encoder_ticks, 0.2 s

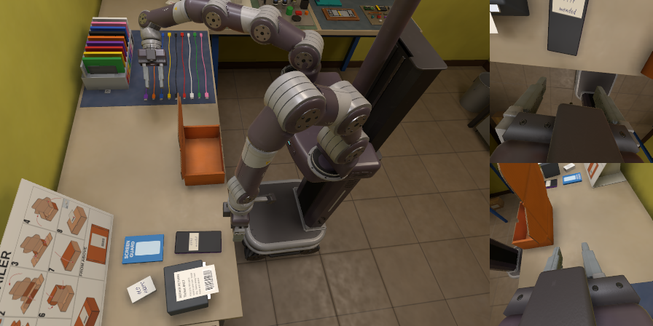R joints 24 70 8 40 -134 -89 54, 583 -244 943, 1 79 -62, 100 0 0, 40. L joints 19 26 26 119 2 10 -26, 338 283 853, -1 -1 -100, -9 -100 1, 94. Torso joints 699. Base. Camera 444 623 1709, -16 -54 -83, -99 14 10
2319,2844,2137,2500,524,1030,2663,40,2266,2338,2343,3402,2067,2161,1754,94,699,0,0,2048

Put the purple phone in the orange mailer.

2320,2836,2141,2507,524,1033,2659,40,2267,2335,2344,3406,2068,2159,1753,94,699,50,7,2048
